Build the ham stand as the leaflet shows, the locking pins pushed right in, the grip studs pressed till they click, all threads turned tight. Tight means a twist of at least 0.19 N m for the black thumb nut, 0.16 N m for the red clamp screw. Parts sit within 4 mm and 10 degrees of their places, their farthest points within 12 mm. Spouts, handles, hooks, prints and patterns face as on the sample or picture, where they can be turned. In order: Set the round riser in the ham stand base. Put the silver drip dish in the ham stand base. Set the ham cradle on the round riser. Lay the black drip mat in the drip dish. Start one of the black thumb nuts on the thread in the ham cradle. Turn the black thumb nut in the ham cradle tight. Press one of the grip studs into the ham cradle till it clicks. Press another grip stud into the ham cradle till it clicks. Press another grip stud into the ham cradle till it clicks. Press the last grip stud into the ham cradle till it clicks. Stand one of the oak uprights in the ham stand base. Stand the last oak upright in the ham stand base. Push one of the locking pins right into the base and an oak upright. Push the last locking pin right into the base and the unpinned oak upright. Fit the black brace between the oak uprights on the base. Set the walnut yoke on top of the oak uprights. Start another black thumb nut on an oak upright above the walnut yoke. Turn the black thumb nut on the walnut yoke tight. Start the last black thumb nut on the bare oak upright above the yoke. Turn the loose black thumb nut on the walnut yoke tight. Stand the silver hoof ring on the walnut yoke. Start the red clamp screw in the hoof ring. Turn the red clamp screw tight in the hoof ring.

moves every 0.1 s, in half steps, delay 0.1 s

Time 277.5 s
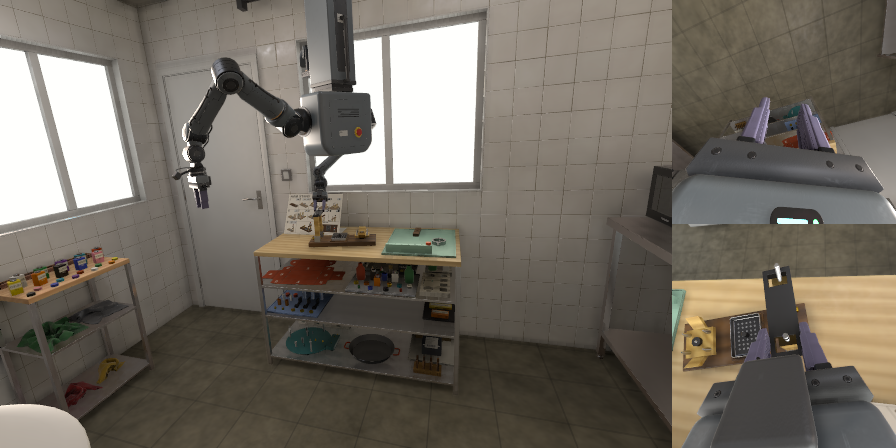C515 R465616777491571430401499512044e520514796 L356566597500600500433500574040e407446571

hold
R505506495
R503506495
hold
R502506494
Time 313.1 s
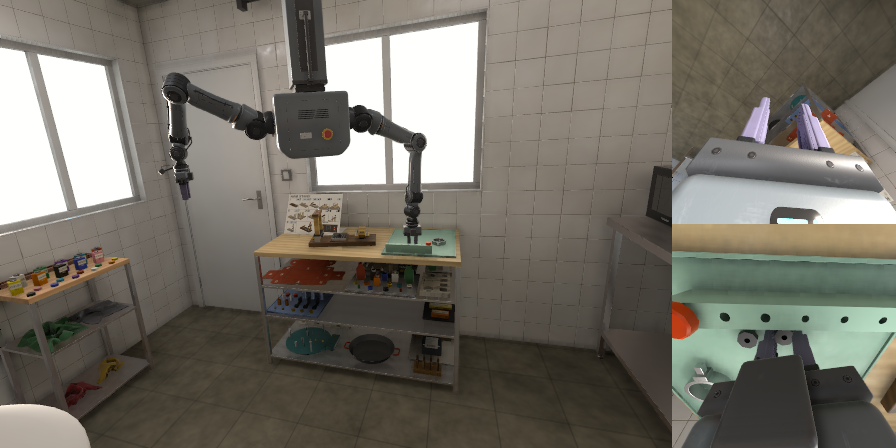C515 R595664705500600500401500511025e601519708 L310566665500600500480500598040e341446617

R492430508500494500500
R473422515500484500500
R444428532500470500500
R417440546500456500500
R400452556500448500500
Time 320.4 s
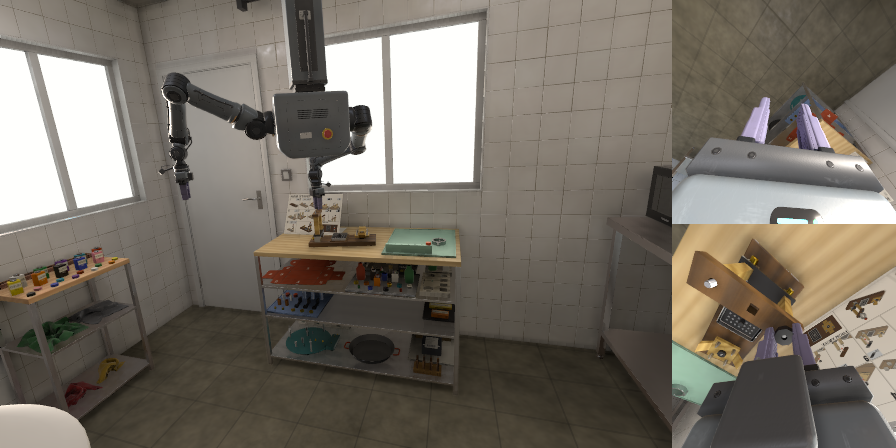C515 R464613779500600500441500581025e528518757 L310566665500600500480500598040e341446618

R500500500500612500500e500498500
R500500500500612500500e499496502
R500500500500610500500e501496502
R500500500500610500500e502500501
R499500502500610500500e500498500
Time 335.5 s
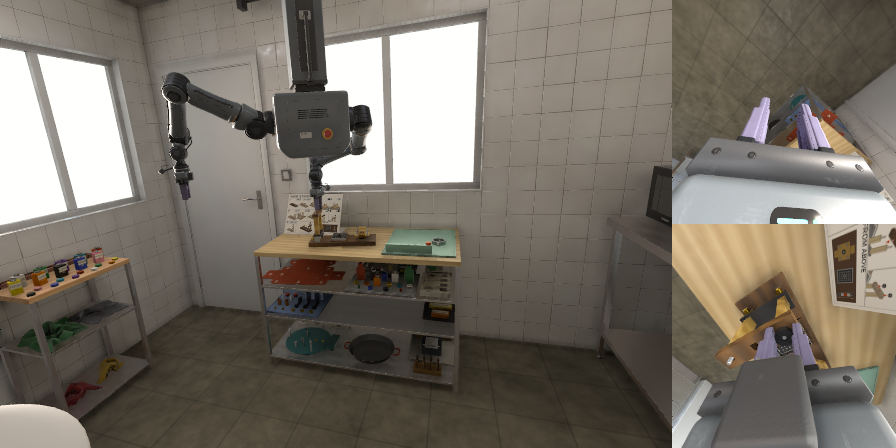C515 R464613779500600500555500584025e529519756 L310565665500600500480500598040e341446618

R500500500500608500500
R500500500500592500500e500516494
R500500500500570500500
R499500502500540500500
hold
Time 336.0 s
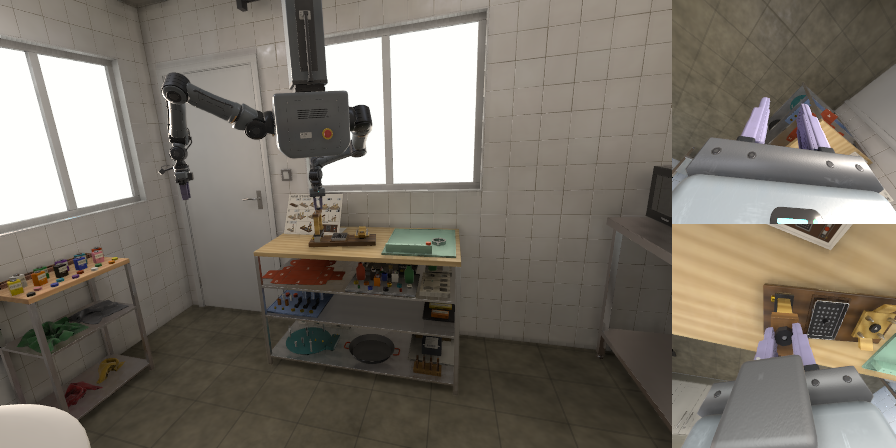C515 R464614779500600500600500510025e529522755 L310566665500600500480500598040e341446618

R500498500500502500500
hold
R500500500
R500500500500500500510
R500500500500500500507
hold
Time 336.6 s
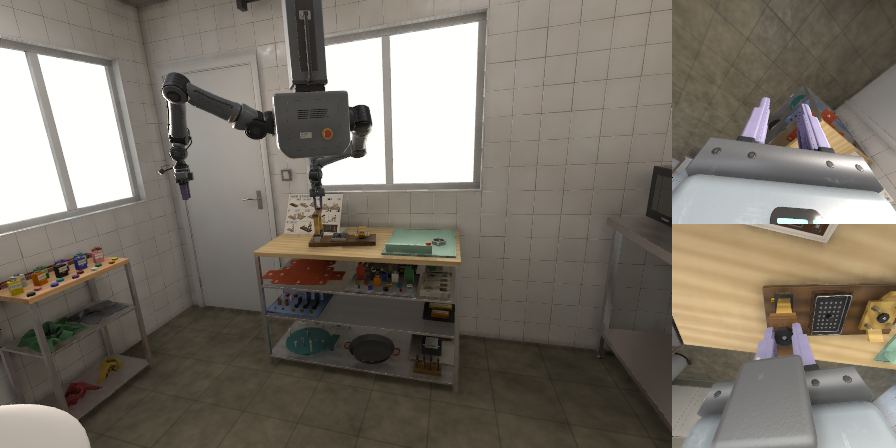C515 R464613779500600500600500503025e529522754 L310566665500600500480500598040e341446618

hold
hold
hold
R500500500500494500500
R500500500500472500500
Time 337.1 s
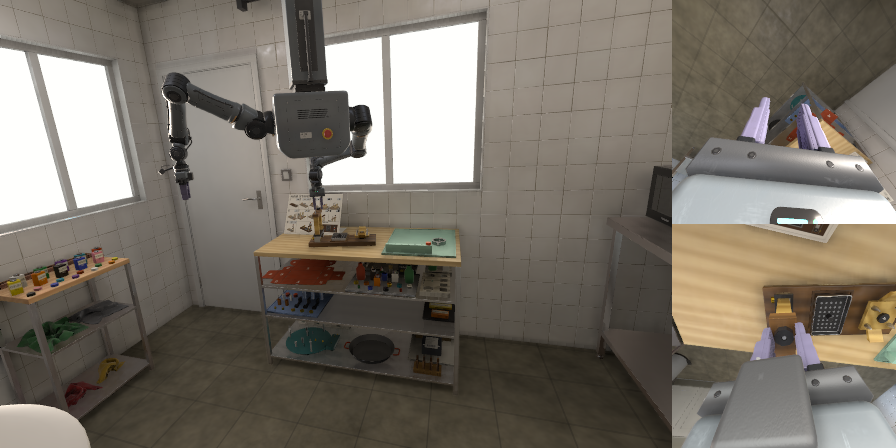C515 R464613779500600500600500504032e529522754 L310566665500600500480500598040e341446618

R500500500500444500500
R500498500500418500500e493464517
R500498500500400500500
R499498502500392500500e492464514
R499502498500390500500
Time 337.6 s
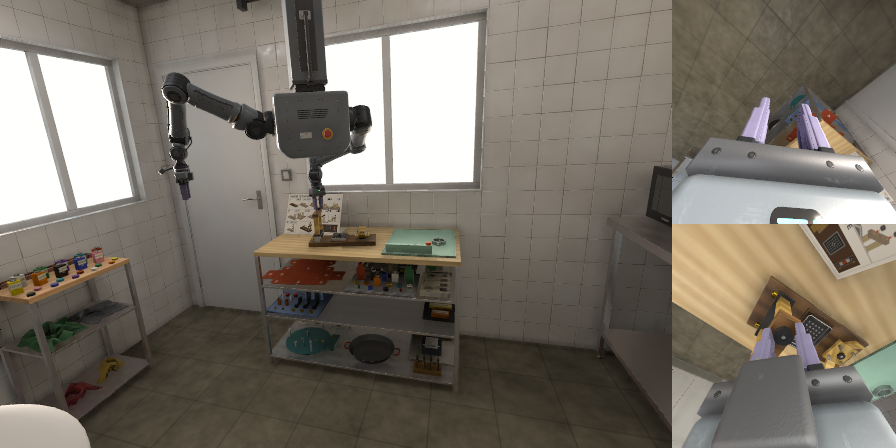C515 R464613779500600500575500567032e528517757 L310566665500600500480500598040e341446618

R500500500500390500500
R502500501500390500500
R500500500500390500500
R500500500500390500500
R500500500500390500500
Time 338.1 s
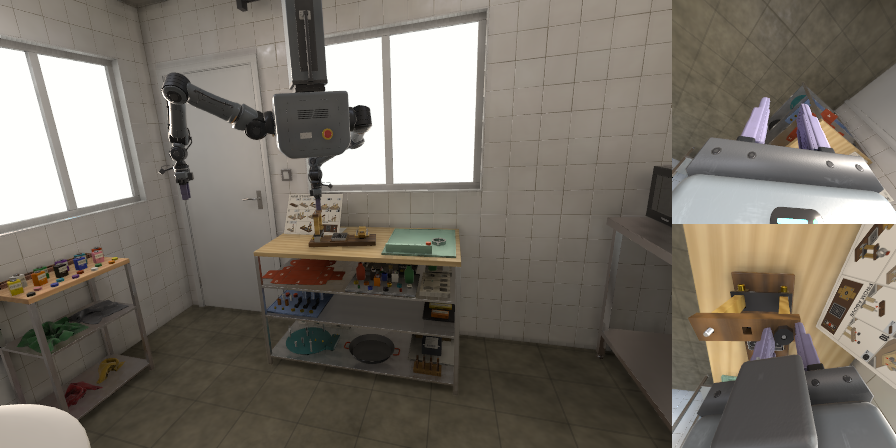C515 R464614779500600500480500598032e526509760 L310566665500600500480500598040e341446617

R500498500500390500500
R500498500500390500500e486466507
R500500500500390500500
R500500500500390500500
R500500500499390502500e480468505
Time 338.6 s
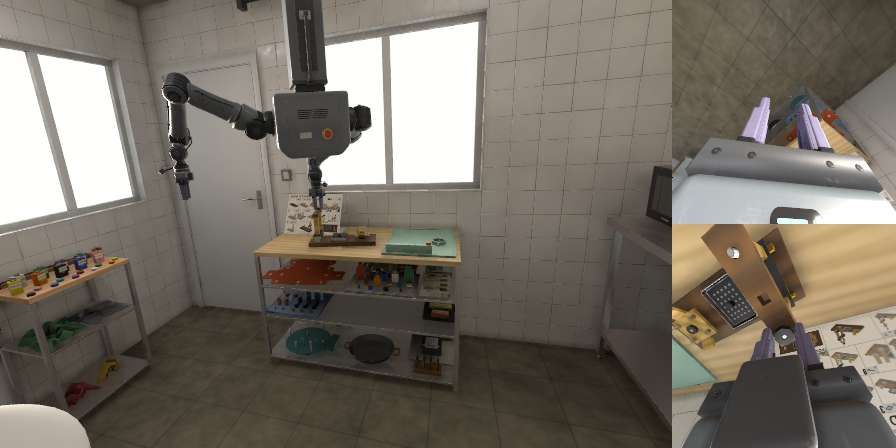C515 R464613779500600500405500532032e522501761 L310566665500600500480500598040e341446617

R500500500499390502500
R500500500500392500500e485476500
R500500500500392500500e492490500
R500500500500390500500e498498499
R500500500502390501500e502502501
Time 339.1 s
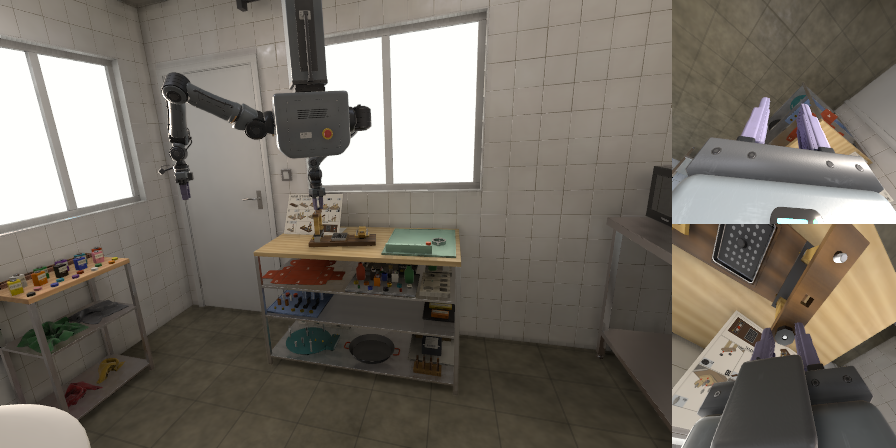C515 R464613779500600499424500435032e517495762 L310565665500600500480500598040e341446618

R500500500502390501500e508508500
R500500500500390500500e500500500
R500500500500390500500e500498500
R498498501500390500500e500502500
R502500499500394500500e502500501
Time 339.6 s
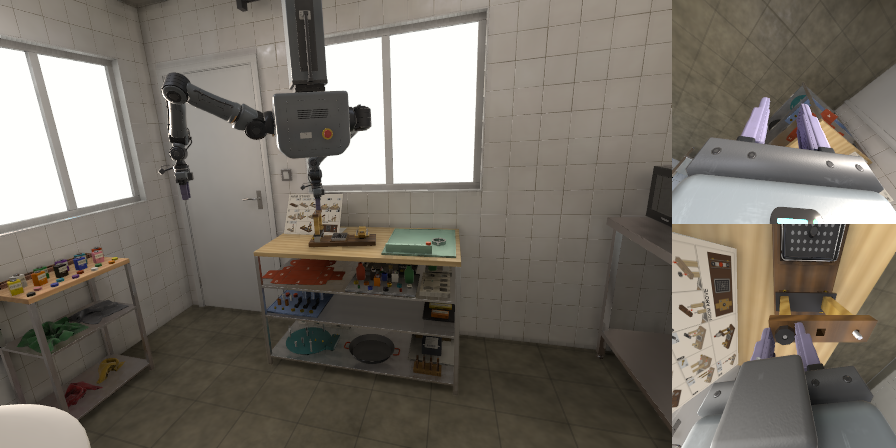C515 R464613779500600500518500402032e518495762 L310566665500600500480500598040e341446617

R500500500500408500500e496498501
R500500500500430500486
R500500500500460500500
hold
hold
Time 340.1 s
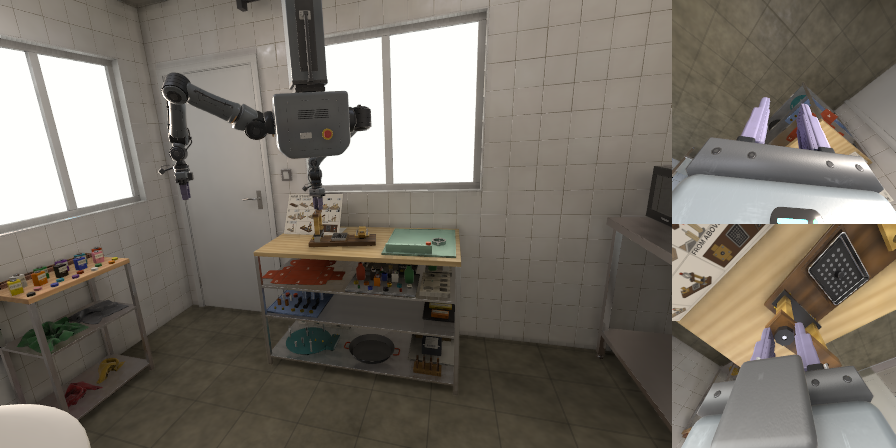C515 R464613779500600500573500432032e517494762 L310565665500600500480500598040e341446617

hold
hold
R500500500500504500500
R500500500500528500490
R500500500500556500500
R500500500500582500500
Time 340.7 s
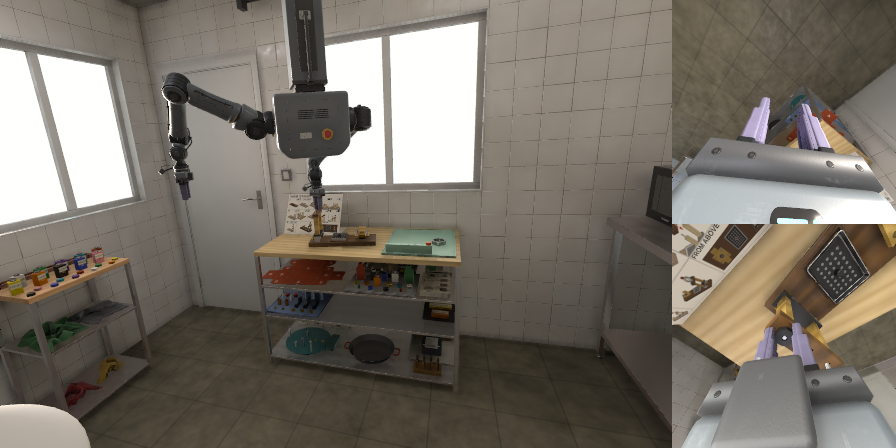C515 R464613779500600500567500426025e517495762 L310566665500600500480500598040e341446617

R500500500500600500500
R500500500500608500500
R500500500500610500500
R500500500500610500500
R500500500500610500500
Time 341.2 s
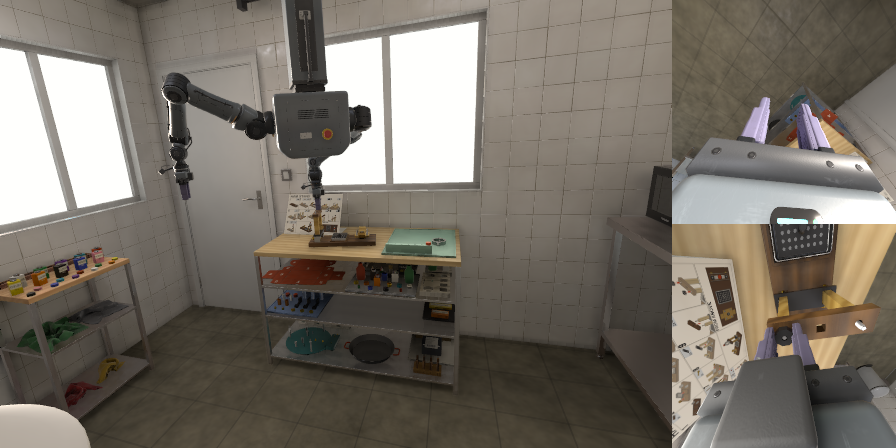C515 R464613779500600500482500402025e523503761 L310566665500600500480500598040e341446617

R500500500500610500500
R499502502500610500500
R499500502500608500500
R498500499500610500500
R498500499502610501500
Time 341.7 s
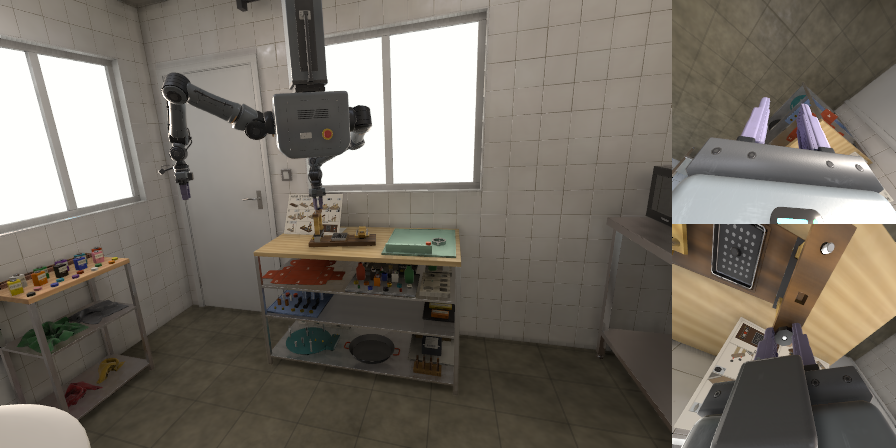C515 R464613779500600499406500466025e526512759 L310565665500600500480500598040e341446617

R500500500500610500500
R499500502500610500500
R499500502500610500500e505520491
R500500500500610500500e503504497
R500500500500608500500
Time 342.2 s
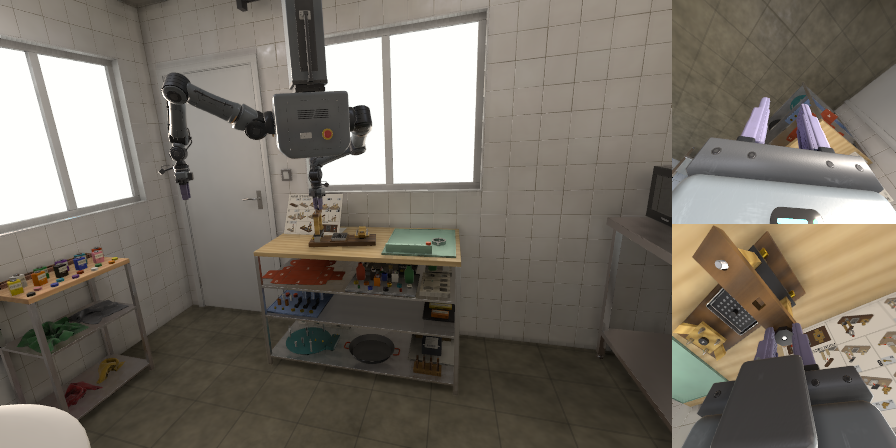C515 R464613779500600499423500564025e528519756 L310565665500600500480500598040e341446617

R500500500500608500500e500502500
R500500500501610498500e499498502
R500500500500610500500e499498502
R500500500500610500500e499496502
R500500500500610500500e498500499
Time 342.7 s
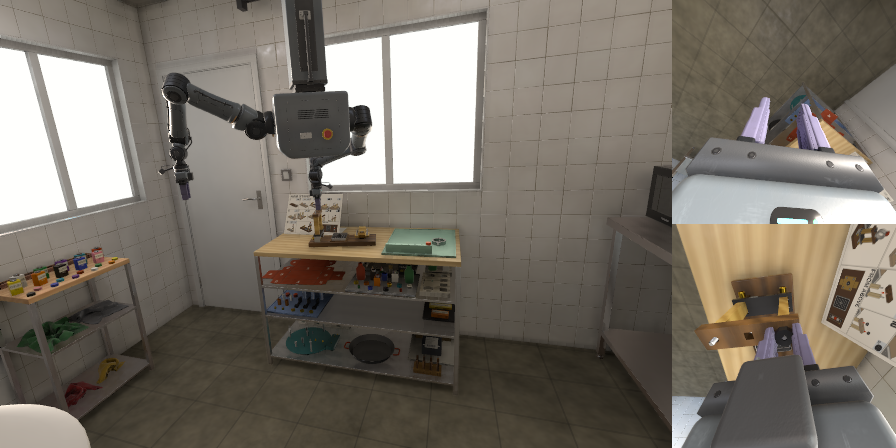C515 R464614779500600500516500599025e528519756 L310566665500600500480500598040e341446617

R500500500500610500500e500500500
R500500500500610500500
R500500500500604500500e502514494
R500500500500578500500
R500500500500550500500
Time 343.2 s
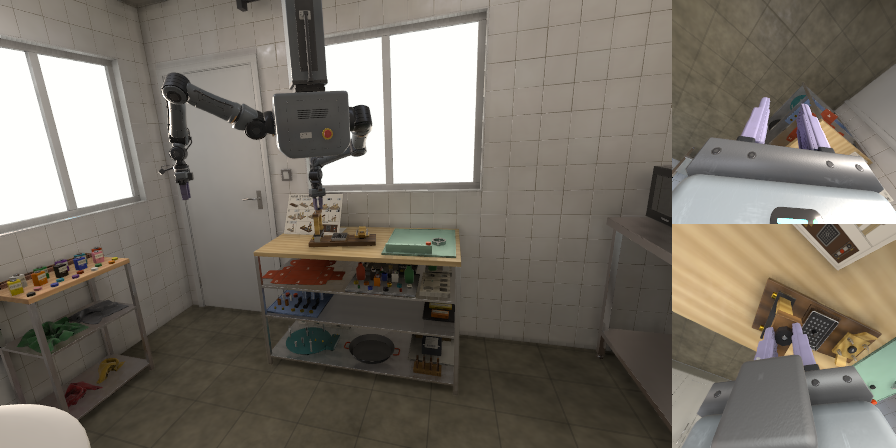C515 R464614779500600500592500538025e529521755 L310566665500600500480500598040e341446617

R500502500500536500500
R500502500500530500500
R500500500500518500500
hold
R500500500500502500500
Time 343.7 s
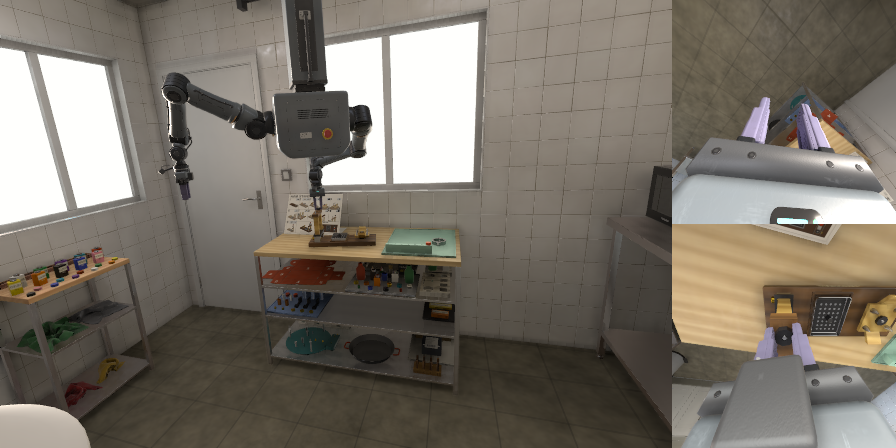C515 R464614779500600500600500506025e529523754 L310566665500600500480500598040e341446617

hold
R500500500500502500510
R500500500500502500507
hold
R500500500500500500500
R500500500500496500500
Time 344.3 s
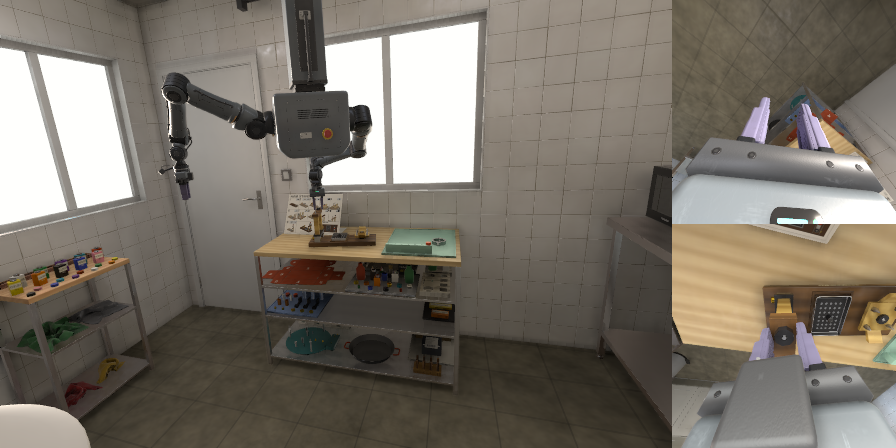C515 R464614779500600500600500504035e529523754 L310566665500600500480500598040e341446617

R500500500500474500500
R500500500500450500500e497482510
R500500500500426500500e493464517
R500500500500408500500
R500500500500400500500
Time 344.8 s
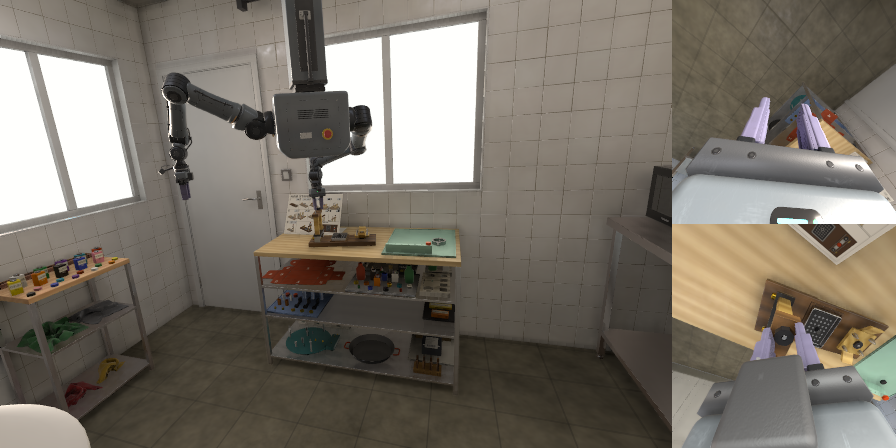C515 R464614779500600500588500547032e528519756 L310565665500600500480500598040e341446617

R500500500500400500500e493472511
R500498500500400500500
R499498502500400500500
R500500500500400500500
R500500500500400500500
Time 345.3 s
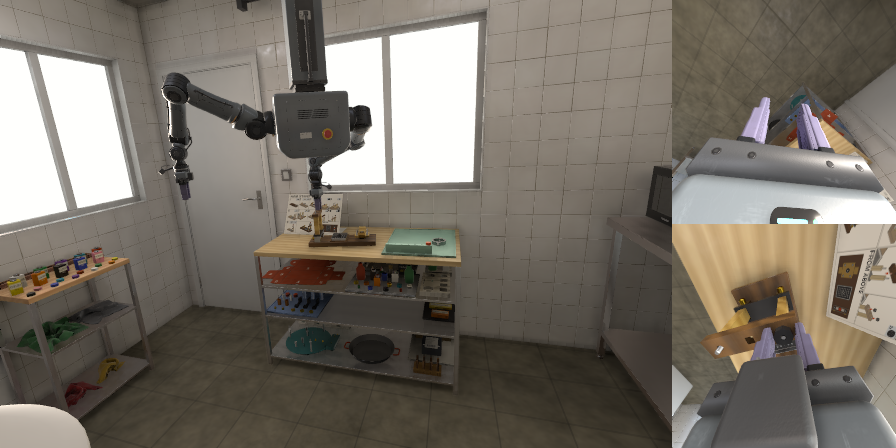C515 R464614779500600500513500599032e526512759 L310566665500600500480500598040e341446617

R500500500499400502500
R498500499499402502500
R500500500500416500500
R500500500500436500486
R500500500500466500500
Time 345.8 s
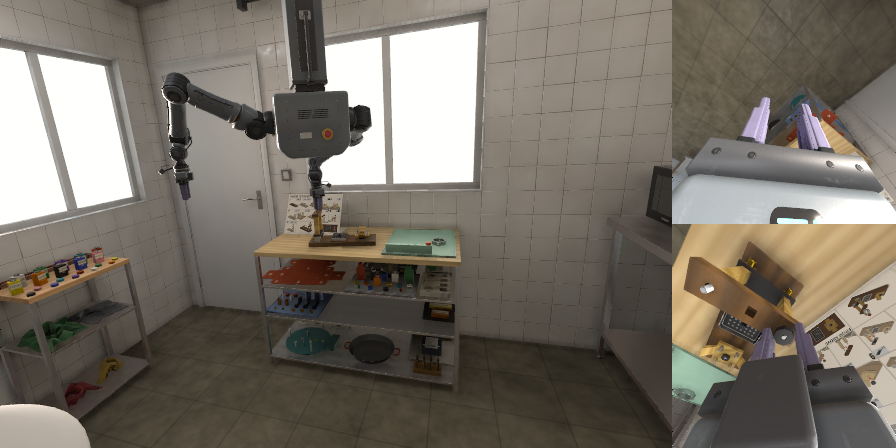C515 R464614779500600499433500574032e524506761 L310565665500600500480500598040e341446617

hold
R498500499500498500500
R500500500500504500500
R500500500500524500500
R500500500500546500500
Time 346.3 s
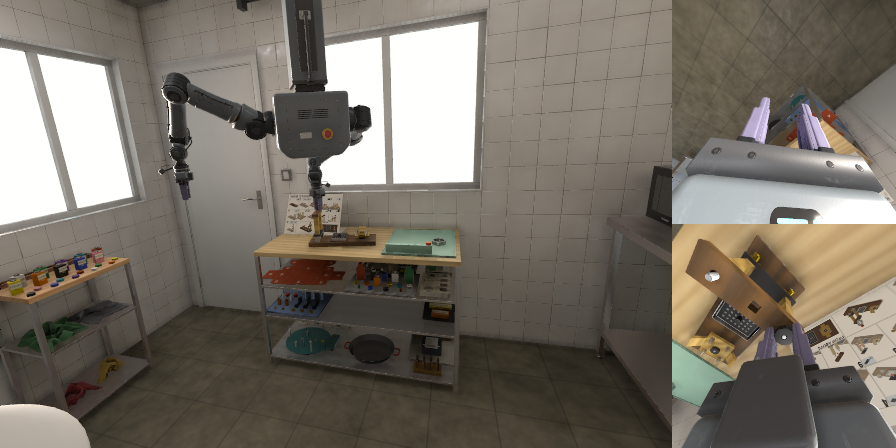C515 R464614779500600500428500570025e523505761 L310566665500600500480500598040e341446617

R500500500500556500490
R500500500500556500500e505512497
R500500500500544500500
R500500500500530500500
R500500500500500500500
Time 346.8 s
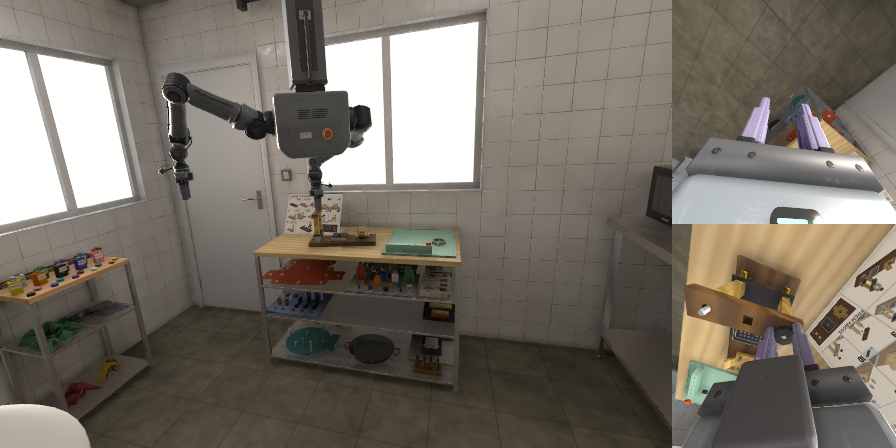C515 R464614779500600500463500593025e525508760 L310565665500600500480500598040e341446617

hold
hold
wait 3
R502500499500504500500
R504500499500508500510
hold
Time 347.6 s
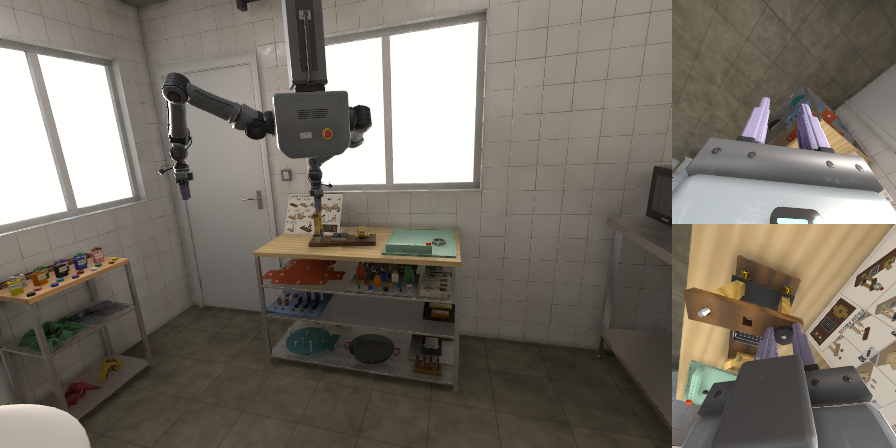C515 R464614779500600500462500593025e525508760 L310565665500600500480500598040e341446617

R502500501
hold
hold
hold
R500480500
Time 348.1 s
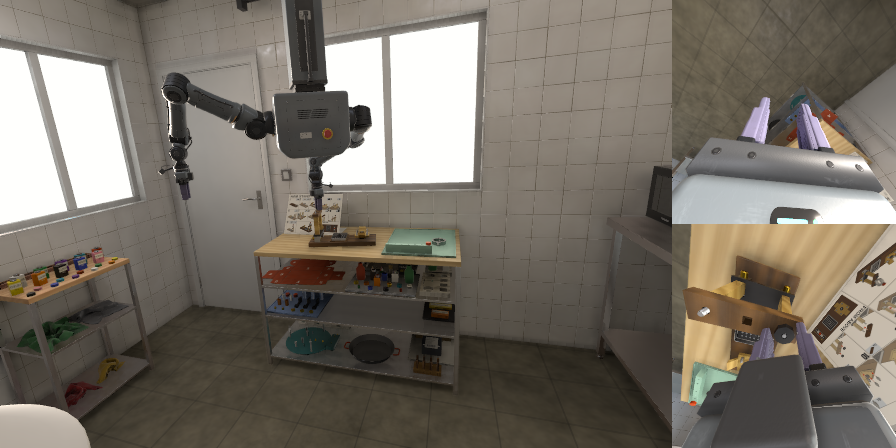C515 R465614779500600500465500594035e526508760 L310566665500600500480500598040e341446617

R501460498
R507454498
R519462491500498500503
R543482479500496500500
R565506466500492500500
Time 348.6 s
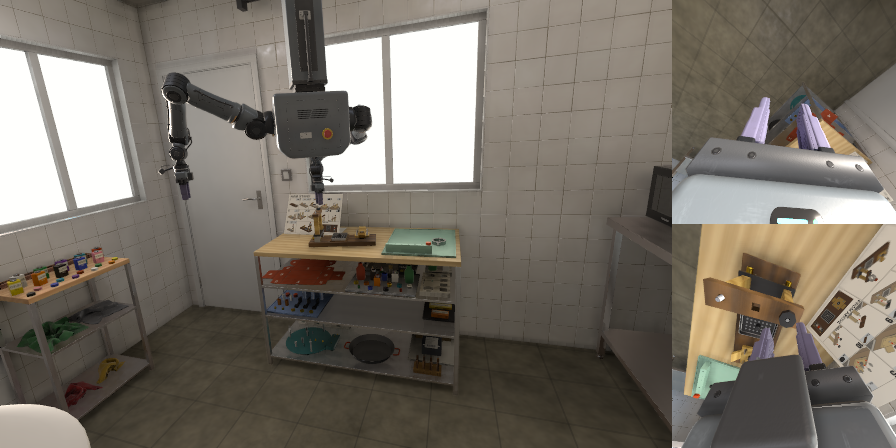C515 R467604777500600500463500593035e530504761 L310565665500600500480500598040e341446617

R583522454500490500500e579502490
R590528450500490500500e583502485
R594530451498490499500
R595532449498488499500
R593532448500488500500
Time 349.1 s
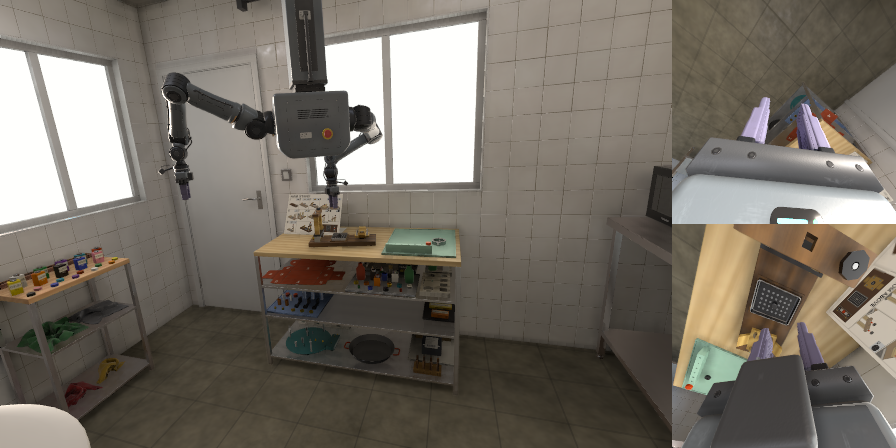C515 R491611765500600500455500589038e552504758 L310565665500600500480500598040e341446617

R592532450500490500500
R592532450500490500500
R595532449500488500500e574496458
R594530451500488500500
R592530452500490500500
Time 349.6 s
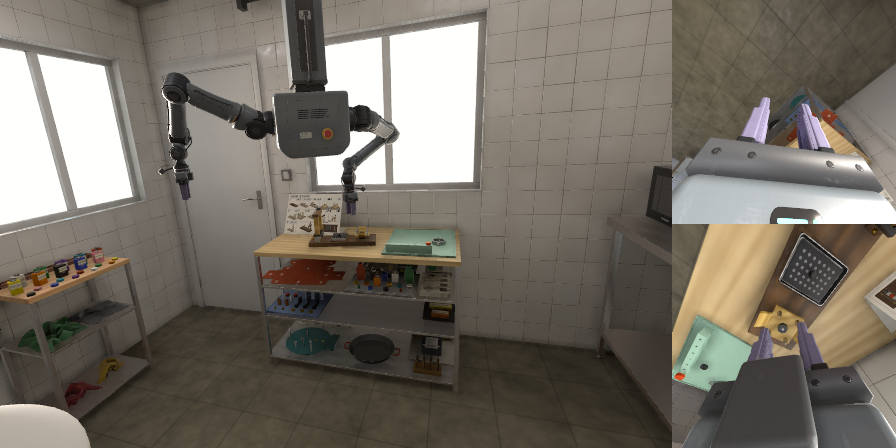C515 R517620751500600500445500584038e574505747 L310565665500600500480500598040e341446617

R593532448500490500500
R593530448500488500500
R594530451500488500500e568500425
R592530452500490500500e562498424
R595532449500490500500e554496423
